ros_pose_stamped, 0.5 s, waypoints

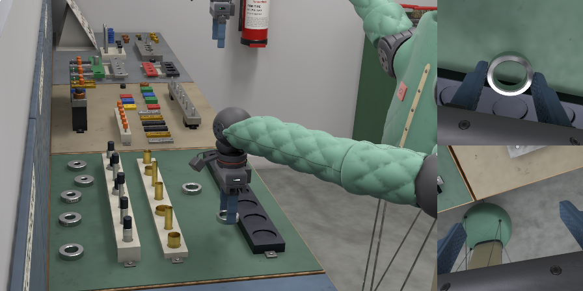R 622 -400 305, 0 0 -100, 0 -100 0, 110. L 684 285 54, 0 0 -100, 9 -100 0, 51. Base. Camera 922 1613 737, -15 -92 -36, -99 14 5
right_pose: {position: {x: 0.6223, y: -0.4004, z: 0.3050}, orientation: {x: -1.000, y: 0.000, z: 0.001, w: 0.001}}
right_gripper: {position: 0.1100}
left_pose: {position: {x: 0.6838, y: 0.2851, z: 0.0539}, orientation: {x: -0.999, y: -0.045, z: -0.002, w: 0.001}}
left_gripper: {position: 0.0515}
base: {forward: 0.0000, left: 0.0000, turn_left: 0.000}

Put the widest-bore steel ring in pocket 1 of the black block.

right_pose: {position: {x: 0.6220, y: -0.3991, z: 0.3057}, orientation: {x: -1.000, y: 0.000, z: 0.001, w: 0.001}}
left_pose: {position: {x: 0.6122, y: 0.3381, z: 0.0572}, orientation: {x: -0.999, y: -0.045, z: 0.000, w: 0.001}}
left_gripper: {position: 0.0429}
base: {forward: 0.0001, left: -0.0001, turn_left: -0.001}
